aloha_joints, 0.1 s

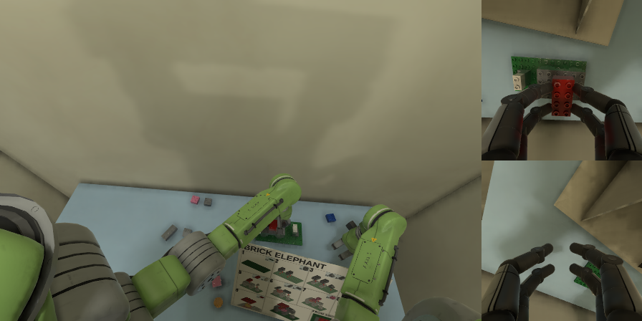R joints 23 -34 52 78 141 117 -6, 357 -314 129, 0 0 -100, -56 83 0, 24, tips 18 -20 146, 18 20 146, -18 20 146, -18 -19 146. L joints -37 -8 55 38 32 -103 -14, 420 -62 112, 0 0 -100, -10 99 0, 25, tips 18 22 146, 18 -19 146, -18 -21 146, -18 20 146. Torso joints 832. Base. Camera 104 11 929, 57 10 -81, 17 -99 0
[-0.653, -0.139, 0.967, 0.663, 0.561, -1.802, -0.252, 0.20, 0.018, 0.022, 0.146, 0.018, -0.019, 0.146, -0.018, -0.021, 0.146, -0.018, 0.020, 0.146, 0.400, -0.593, 0.900, 1.356, 2.460, 2.042, -0.105, 0.19, 0.018, -0.020, 0.146, 0.018, 0.020, 0.146, -0.018, 0.020, 0.146, -0.018, -0.019, 0.146, 0.832, 0.000, 0.000, 0.000]

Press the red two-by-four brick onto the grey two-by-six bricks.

[-0.660, -0.124, 0.958, 0.655, 0.561, -1.795, -0.250, 0.08, 0.018, -0.005, 0.134, 0.018, 0.018, 0.126, -0.018, 0.017, 0.126, -0.018, -0.017, 0.126, 0.400, -0.593, 0.900, 1.356, 2.460, 2.042, -0.105, 0.19, 0.018, -0.020, 0.146, 0.018, 0.020, 0.146, -0.018, 0.019, 0.146, -0.018, -0.019, 0.146, 0.832, 0.000, 0.000, 0.000]
